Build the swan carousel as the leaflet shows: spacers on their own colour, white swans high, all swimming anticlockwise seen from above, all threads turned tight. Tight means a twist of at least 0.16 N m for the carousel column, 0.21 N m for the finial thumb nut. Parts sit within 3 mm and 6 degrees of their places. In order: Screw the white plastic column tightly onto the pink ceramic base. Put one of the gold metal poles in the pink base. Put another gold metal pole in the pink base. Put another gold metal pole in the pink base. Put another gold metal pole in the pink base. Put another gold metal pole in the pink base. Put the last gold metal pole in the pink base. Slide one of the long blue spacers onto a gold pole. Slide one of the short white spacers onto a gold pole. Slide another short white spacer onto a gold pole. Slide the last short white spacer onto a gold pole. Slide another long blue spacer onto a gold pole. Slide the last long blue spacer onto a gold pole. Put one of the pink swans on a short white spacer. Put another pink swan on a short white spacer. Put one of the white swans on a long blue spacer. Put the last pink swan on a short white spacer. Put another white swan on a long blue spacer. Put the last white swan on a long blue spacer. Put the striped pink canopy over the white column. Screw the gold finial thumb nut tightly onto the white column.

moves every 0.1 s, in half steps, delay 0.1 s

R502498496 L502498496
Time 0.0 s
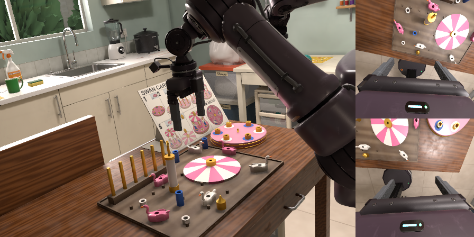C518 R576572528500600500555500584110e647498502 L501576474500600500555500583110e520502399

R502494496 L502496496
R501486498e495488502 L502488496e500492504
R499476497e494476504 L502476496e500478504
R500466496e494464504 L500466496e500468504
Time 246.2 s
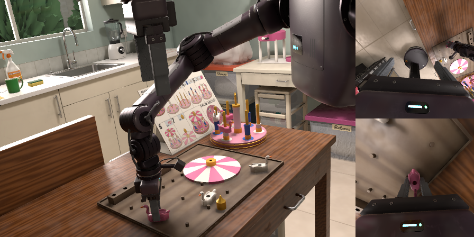C518 R469640466500600501500501400028e512535514 L490529386500600500474500596110e549453339

hold
hold
R503490499
R502478501
R501468503
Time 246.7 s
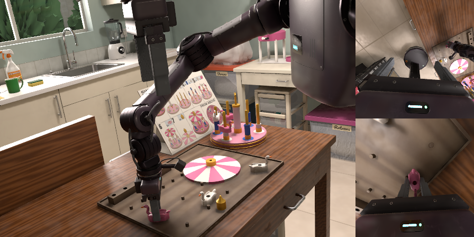C518 R470640466500600501500501400027e512535515 L490529386500600500473500596110e549453339

R505464504
R516464518500506500500
R530464537500514500500
R546466561498522499500
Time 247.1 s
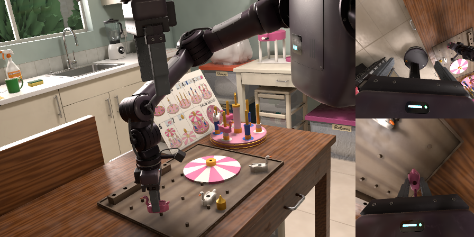C518 R471633468499600500498500400027e513531520 L490529386500600500473500596110e549453339

R557468576498528499500e544480577
R565470584501530498500e554476579
R566470584501532498500e561476576
R566472584500532500500e571474573
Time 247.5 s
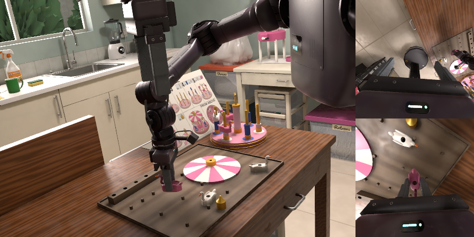C518 R483625484500600500478500403027e524527537 L490529386500600500474500596110e549453339

R565472584500532500500
R564472585501532498500
R564472585501532498500
R565472584500530500500
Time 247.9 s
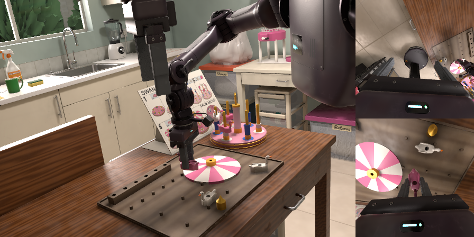C518 R497619503500600500454500411027e542520553 L490529386500600500473500596110e549453339

R567472583500530500500
R565472584500532500500
R565472584501532498500
R565472584501532498500
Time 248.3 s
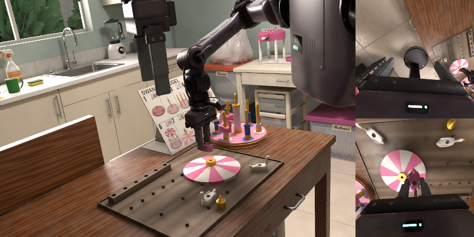C518 R511613522499600500434499425027e565512562 L490529386500600500474500596110e549453339

R565474584500532500500
R565474582500530500500e598470494
R566474584500530500500
R566476584500532500500
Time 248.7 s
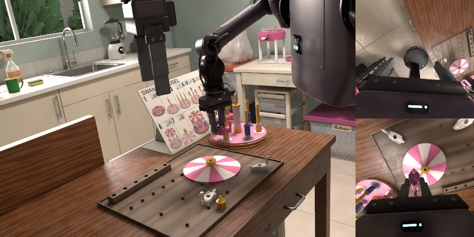C518 R526608541500600500417500444027e588504562 L490529386500600500473500596110e549453339

R566478584503532499500
R565480582503532499500
R565480584500532500500
R565482584500532500500e549490477
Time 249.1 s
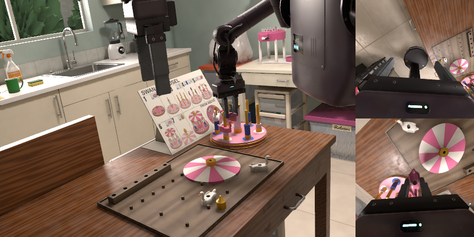C518 R541603560500600500406500466027e605497557 L490529386500600500473500596110e549453339

R565484584500532500500
R565486584500532500500
R567490583503532499500
R565492582503530499500
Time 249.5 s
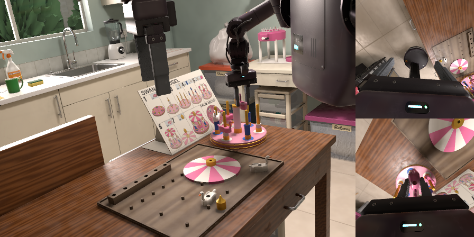C518 R557600581500600500400500494027e615494551 L490529386500600500473500596110e549453339

R562494580500530500500e505504498
R554496568500526500500
R543500553502520501500
R526502531502512501500
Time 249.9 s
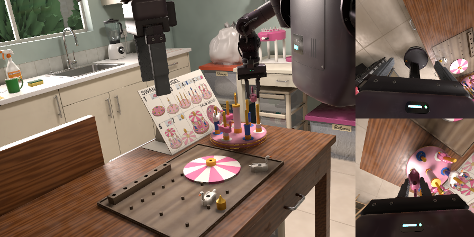C518 R568599597500600499401500513027e615495551 L490529386500600500473500596110e549453339

R512506512500506500500
R506508502
R502510501
R503506499
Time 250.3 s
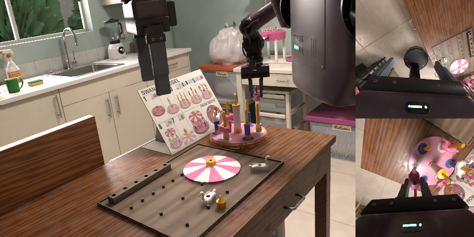C518 R572601601500600500402500519027e614495552 L490529386500600500473500596110e549453339

hold
hold
hold
hold
hold
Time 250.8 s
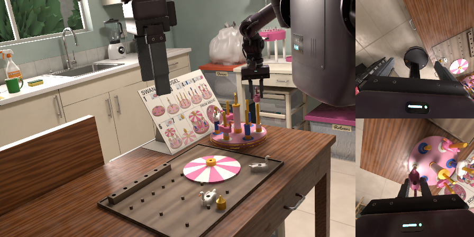C518 R572602601500600500402500519027e614496552 L490529386500600500473500596110e549453339

R502500496
hold
R502498496
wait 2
R501504498
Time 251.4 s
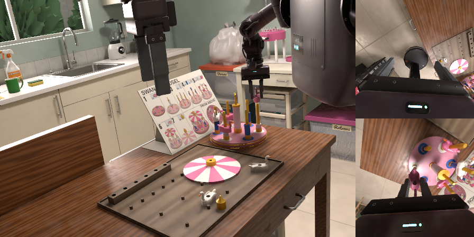C518 R572602601500600500402500519027e614496552 L490529386500600500473500596110e549453339

R503512499
R503516499
R503518499
R501520498
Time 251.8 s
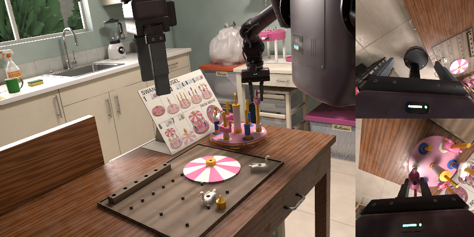C518 R572605601500600500402500519027e613497553 L490529386500600500473500596110e549453339

R503524497
R503536499
R501546498502500501500e485524511
R501552498e485530511
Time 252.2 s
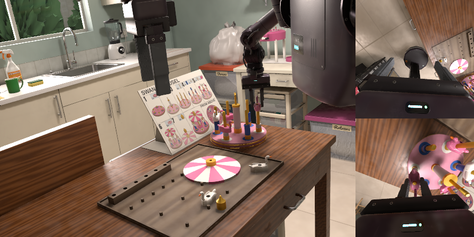C518 R572613601500600500402500519027e611499554 L490529386500600500473500596110e549453339

R503554499e482526512
R503548499e480522511
R501538498
R503524499
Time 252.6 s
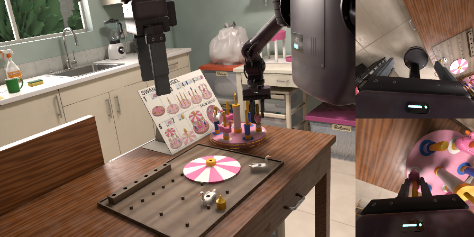C518 R572624601500600500402500519027e608505556 L490529386500600500474500596110e549453339

R503510499
hold
R502500501
hold
hold
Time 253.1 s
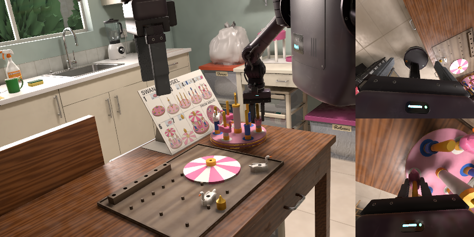C518 R572627601500600500402500519027e606506557 L490529386500600500474500596110e549453339

R502500501500500500519
hold
hold
hold
hold
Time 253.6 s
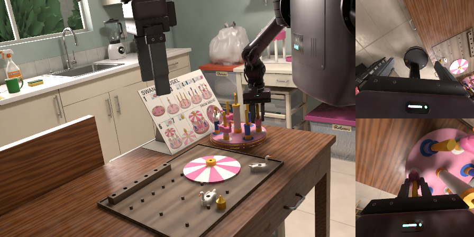C518 R572627601500600499402500519027e605506557 L490529386500600500473500596110e549453339

hold
R502498496
hold
hold
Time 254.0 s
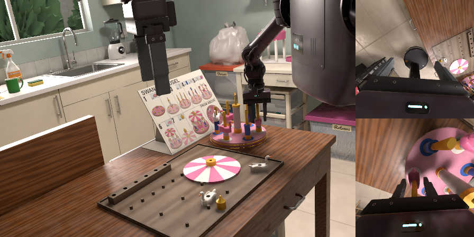C518 R572627601500600500402500519046e606506557 L490529387500600500473500596110e549453339

hold
R503478499
R502456496
R498438490500502500500
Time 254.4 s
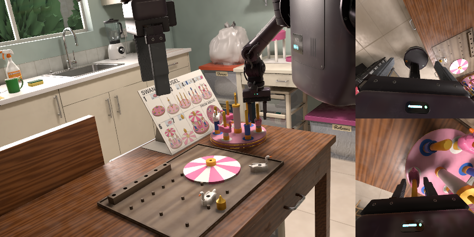C518 R572624601500600500402500519046e606505557 L490529387500600500473500596110e549453339

R493424480
R481420457500504500500e538472477
R469426435500508500500e539480475
R459442418500510500500e527488481
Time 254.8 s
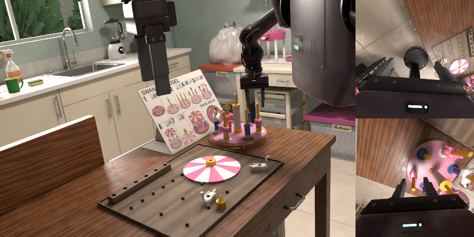C518 R568608595500600500402500522046e614499553 L490529386500600500473500596110e549453339

R454458409500512500500e518496488
R451474405500512500500e508506497
R451484405498512499500e496508505
R453492406498512499500e485510511
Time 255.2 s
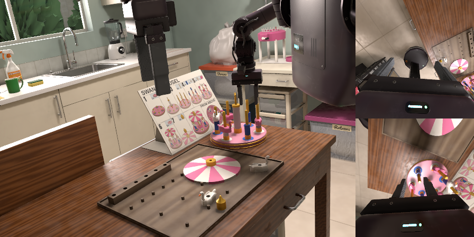C518 R558599575500600501405500530046e619497549 L490529386500600500474500596110e549453339

R455498407500510500500e479512515
R453504406499510502500e470518520
R453510406499512502500e454522526
R453516406500512500500e443518532
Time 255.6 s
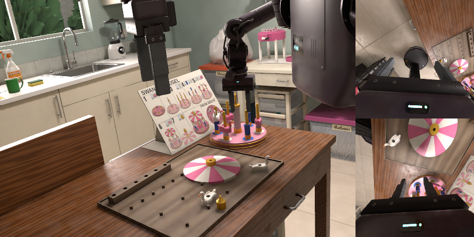C518 R546600554500600501408500539046e615500552 L490529386500600500473500596110e549453339

R453520406500510500500e427520534
R453522406498510499500e414524533
R453524406497512501500
R453528406499512502500
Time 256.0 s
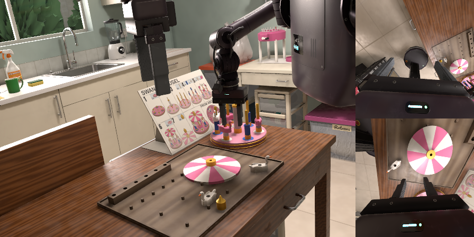C518 R535605534500600500411500546046e599505560 L490529386500600500474500596110e549453339

R455528405500512500500
R455528405500512500500
R453530406500510500500
R453530406499510502500
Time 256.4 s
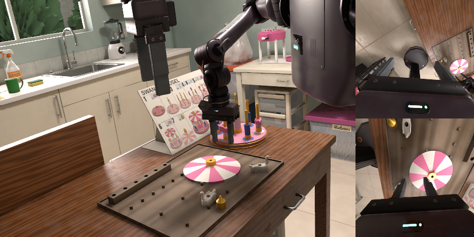C518 R524612513500600501416500554046e572510563 L490529386500600500474500596110e549453339

R453530406499512502500
R455530407500512500500e378532449
R457528410500510500500e390528441
R463526424499508502500
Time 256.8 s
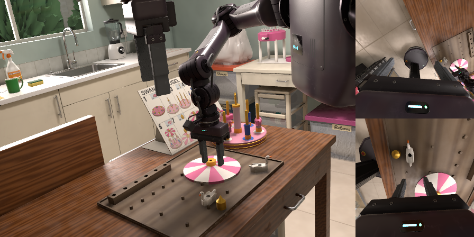C518 R513619493500600501421500561046e544518554 L490529386500600500473500596110e549453339

R471526440499508502500
R483524463
R494522482500502500500
R500518496
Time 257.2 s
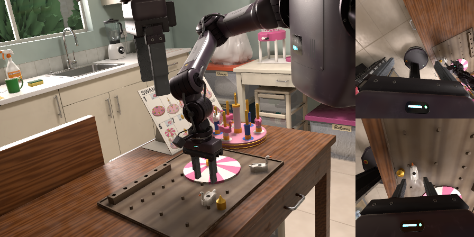C518 R507625481500600501424500565046e530523544 L490529386500600500473500596110e549453339

R500514500
hold
hold
hold
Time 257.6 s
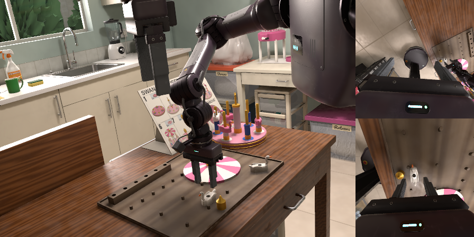C518 R507628481500600501424500565046e529525543 L490529386500600500474500596110e549453339

R503506499500498500490
R503516499
R504530500499498502500
R503542499499498502500
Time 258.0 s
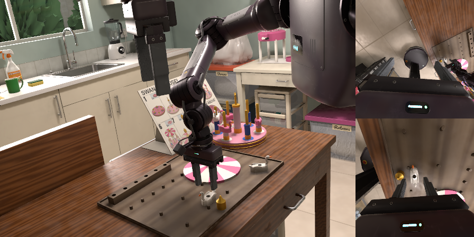C518 R507630481500600500423500564044e529526542 L490529386500600500473500596110e549453339

R503546499
R503540499
R503526499
R502512501e492500492
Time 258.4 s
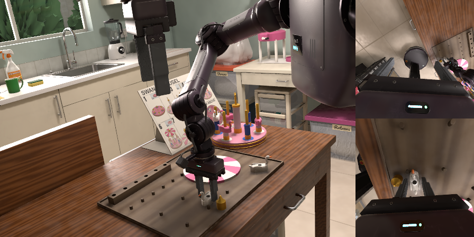C518 R507640481500600500423500564036e528530541 L490529386500600500473500596110e549453339

Re493496495
R501498498
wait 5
R502498501
hold
hold
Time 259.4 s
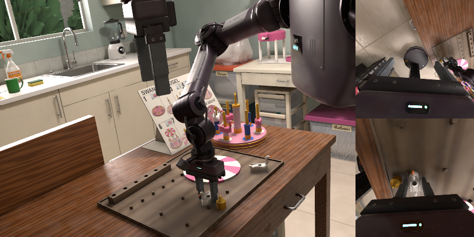C518 R507641481500600500423500564036e528530540 L490529386500600500473500596110e549453339

R503500499500500500464
hold
hold
R502498501
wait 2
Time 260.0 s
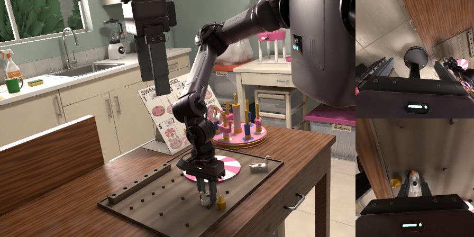C518 R507641481500600500423500564027e528530540 L490529386500600500473500596110e549453339

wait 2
R503484499
R502468501
R504448506500502500500
R508432516500506500500
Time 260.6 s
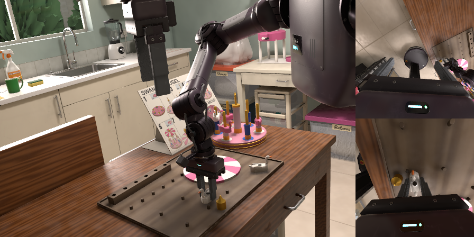C518 R508638481500600500423500564027e528529541 L490529386500600500473500596110e549453339

R520434541500512500500
R531442565500520500500
R537452583500526500500
R544460592501530498500
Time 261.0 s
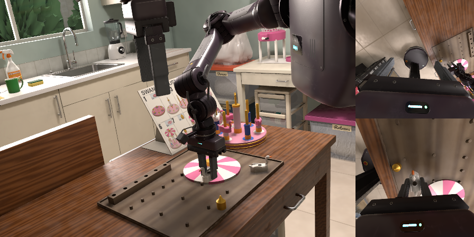C518 R511624490499600500429500571027e539521551 L490529386500600500473500596110e549453339

R545464593501530498500
R546466591502530501500
R549468590500530500500
R551470591500530500500
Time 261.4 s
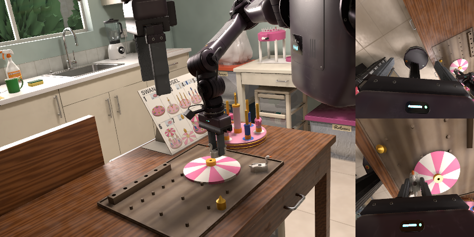C518 R521615511500600500448500585027e564513562 L490529387500600500474500596110e549453339

R551474589500530500500e614474502
R552476587501530498500e609478489
R554476588502530501500e599478481
R556476589502530501500e593478474
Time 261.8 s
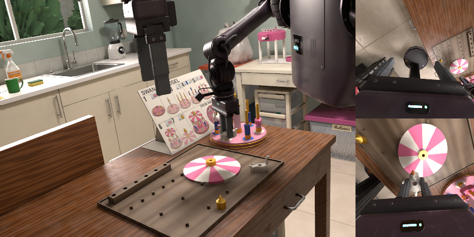C518 R532610531500600499469501595027e591506562 L490529386500600500473500596110e549453339

R558478585500532500500e584480470
R558480585501532498500e566482471
R558480585501530498500e560482471
R558482585500530500500e554486471
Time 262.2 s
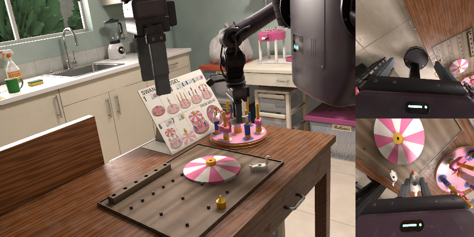C518 R545605551500600500493500600027e610501555 L490529386500600500474500596110e549453339

R560484584502530501500e539488473
R560484584503530499500e531488478
R559486586500530500500e521494485
R558488585500530500500e512498492
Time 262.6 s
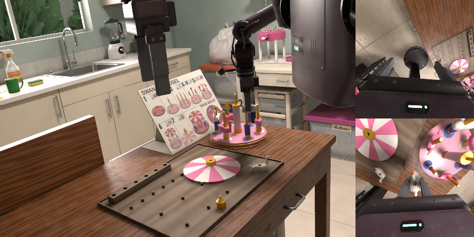C518 R558601570500600500516500599027e620498549 L490529386500600500473500596110e549453339

R552490587501530498500e500498500
R546490591503530499500e488502508
R534492595502530501500
R520494597502530501500
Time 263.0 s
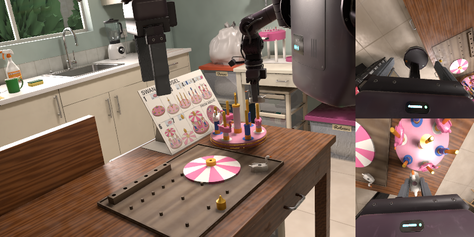C518 R569600590500600500539500592027e621498548 L490529386500600500473500596110e549453339

R498496597500530500500
R481498592500530500500
R473500575503524499500
R470500555503518499500
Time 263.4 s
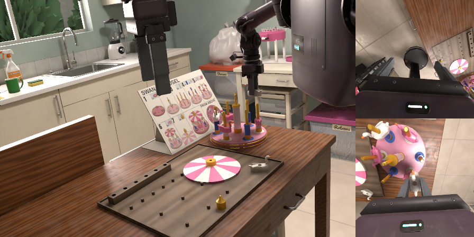C518 R570599612500600499559501581027e608501556 L490529386500600500473500596110e549453339

R479502530502512501500
R492506514502506501500
R500508504
R501510498
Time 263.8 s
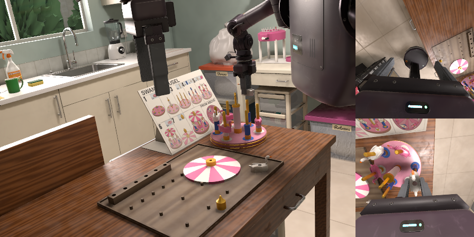C518 R565600621500600500567500574027e598503560 L489529386500600500473500596110e549453339

hold
R501502498
hold
hold
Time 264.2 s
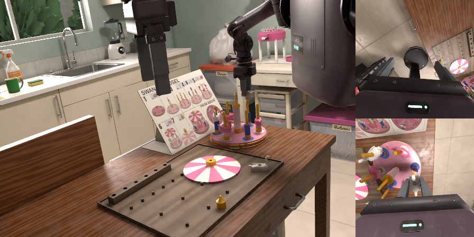C518 R565602621500600500567500574027e597504560 L490529386500600500473500596110e549453339

hold
hold
R503496497
hold
hold
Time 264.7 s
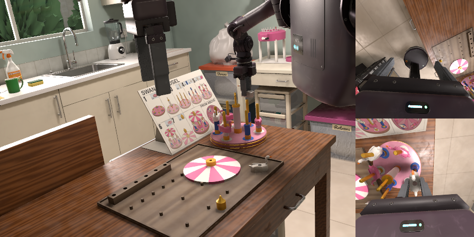C518 R565602621500600500567500574027e597504560 L490529386500600500473500596110e549453339

R502498496
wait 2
R501504498
R501512498
R501516498
R503518497
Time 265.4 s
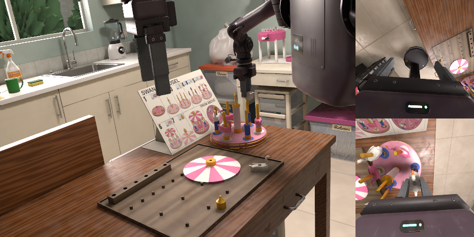C518 R565604621500600500567500574027e597504560 L490529386500600500473500596110e549453339

R503520499
R503524499
R501534498
R503542497
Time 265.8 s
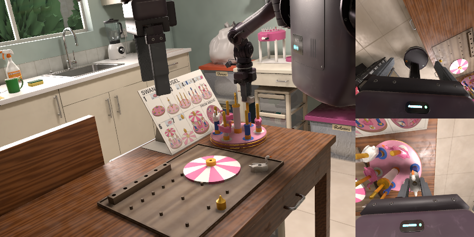C518 R565609621500600500567500574027e595506561 L490529386500600500474500596110e549453339

R501540498
R503534499
R501522498
R503510497
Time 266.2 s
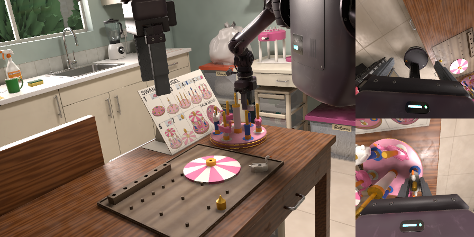C518 R565619621500600500567500574027e591509562 L490529386500600500473500596110e549453339

R503502497
hold
R501498498
hold
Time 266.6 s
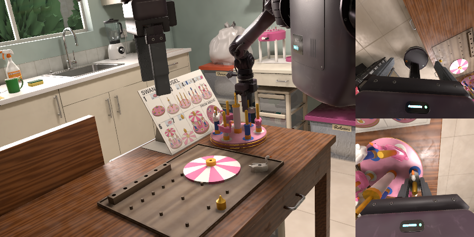C518 R565620621500600500567500574027e590509562 L490529386500600500473500596110e549453339

R501498498500500500519
hold
hold
hold
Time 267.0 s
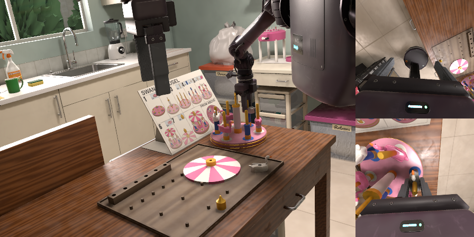C518 R565621621500600500567500574030e590510562 L490529386500600500473500596110e549453339

hold
hold
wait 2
R502478496
R502458496e519494497
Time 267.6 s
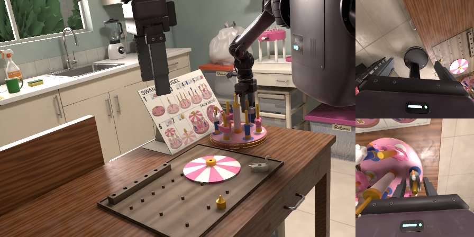C518 R565620621500600500567500574046e590509562 L490529386500600500473500596110e549453339

R503442497
R504436491
R505438474500496500500
R502444453500490500500
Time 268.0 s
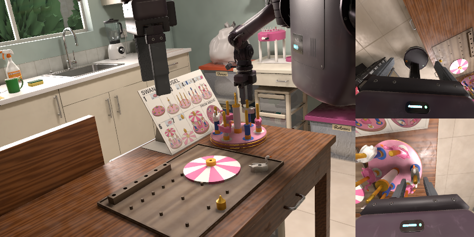C518 R565609620500600500567500574046e596506560 L490529386500600500473500596110e549453339

R495454430500484500500
R483466411500480500500
R467478404498478499500
R455490405498476499500e512482492
